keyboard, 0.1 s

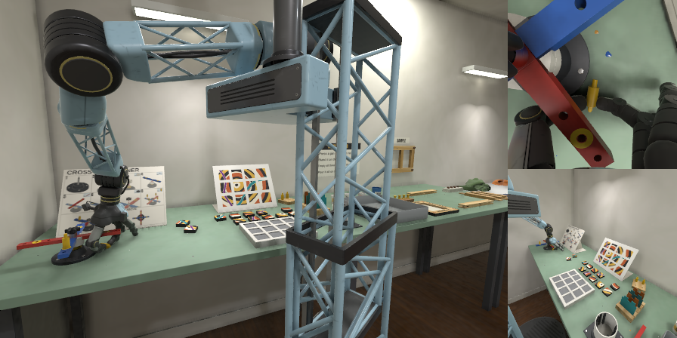R -544 390 809, -19 98 8, 17 -5 99, 13, tips 0 -21 158, 30 117 164, 0 16 160, -30 117 163. Base. Camera 392, 0 12 99, 100 0 0

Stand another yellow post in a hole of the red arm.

> d3 r1 x13 thumb 0 2 0 middle 0 -1 0
